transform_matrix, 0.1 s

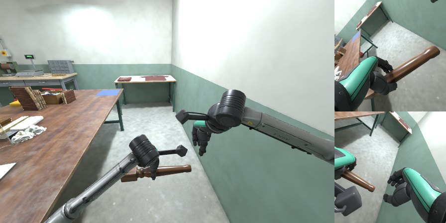R 475 -152 270, 0 0 -100, 100 0 0, 34, tips 15 22 124, 21 71 125, 4 71 125, -12 72 122, -28 74 109. L 487 11 153, -1 -1 -100, -100 -1 1, 29, tips 15 -22 124, 24 -66 125, 6 -67 125, -10 -43 56, -22 -42 51. Base. Head -5 20. Camera 134 -8 572, 90 -8 -42, -9 -100 1
right matrix: -0.001 1.000 -0.001 0.475 1.000 0.001 -0.002 -0.152 -0.002 -0.001 -1.000 0.270; gripper: 0.034; thumb: 0.015 0.022 0.124; index: 0.021 0.071 0.125; middle: 0.004 0.071 0.125; ring: -0.012 0.072 0.122; little: -0.028 0.074 0.109
left matrix: 0.009 -1.000 -0.012 0.487 -1.000 -0.009 -0.005 0.011 0.005 0.012 -1.000 0.153; gripper: 0.029; thumb: 0.015 -0.022 0.124; index: 0.024 -0.066 0.125; middle: 0.006 -0.067 0.125; ring: -0.010 -0.043 0.056; little: -0.022 -0.042 0.051
base: 0.000 0.000 0.000
head: -0.087 0.350

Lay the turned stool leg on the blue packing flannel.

right matrix: -0.001 1.000 0.002 0.473 1.000 0.001 -0.002 -0.152 -0.002 0.002 -1.000 0.271; thumb: 0.015 0.022 0.125; index: 0.021 0.071 0.126; middle: 0.004 0.070 0.125
left matrix: 0.009 -1.000 -0.010 0.486 -1.000 -0.009 -0.005 0.011 0.005 0.010 -1.000 0.154; gripper: 0.014; thumb: 0.018 -0.050 0.116; index: 0.022 -0.050 0.120; middle: 0.005 -0.055 0.121; little: -0.021 -0.041 0.052
base: 0.013 0.000 0.027
